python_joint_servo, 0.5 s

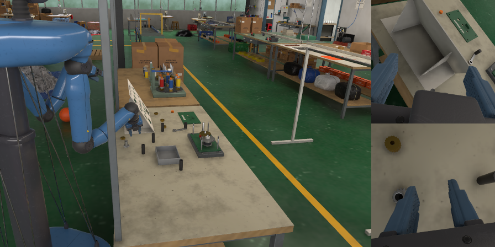R joints 19 -9 122 21 -87 122, 466 -266 888, 51 20 -84, 62 -76 19, 42. L joints -23 21 129 0 -93 17, 581 5 1158, 77 -33 -54, -22 -94 25, 94. Torso joints 686. Base. Camera -1026 -1068 1621, 88 29 -37, 32 -95 3
right.servo_j([0.336, -0.152, 2.123, 0.367, -1.519, 2.128])
right.gripper.move(0.042)
left.servo_j([-0.399, 0.364, 2.250, -0.001, -1.616, 0.304])
left.gripper.move(0.094)
torso.move(0.686)
base.move(0.000, 0.000, 0.000)

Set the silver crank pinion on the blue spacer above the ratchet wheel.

right.servo_j([0.321, -0.161, 2.092, 0.510, -1.634, 2.146])
